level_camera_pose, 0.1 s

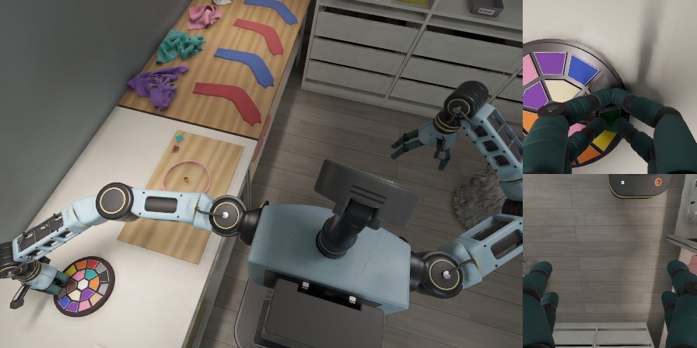R 465 700 475, 0 100 0, -96 0 28, 112, tips 19 -66 131, 19 66 131, -19 66 131, -19 -66 131. L -607 969 163, -1 99 -10, -99 0 16, 0, tips 19 6 128, 19 -4 127, -19 -11 130, -19 12 130. Base. Camera 1791, 2 86 50, 100 -2 0
R616675369500600500404500528112t500500500i500500500m500500500r500500500 L348742291499599490401500516000t500500500i500500500m500500500r500500500 B500500500

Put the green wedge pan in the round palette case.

L348742291498599490401500516000t500482489i500527480m500536475r500464475
